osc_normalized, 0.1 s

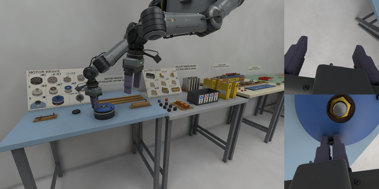R 579 -321 917, -1 0 -100, -17 99 0, 9. L 587 5 1094, 3 -12 -99, -94 -34 1, 82. Base. Camera 984 382 1238, -74 -60 -31, -63 78 0

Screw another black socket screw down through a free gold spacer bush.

[0.003, -0.001, -0.001, 0.008, 0.001, -0.317, 0.85, 0.000, 0.000, 0.000, 0.000, 0.000, 0.000, -0.74, 0.000, 0.000, 0.000]
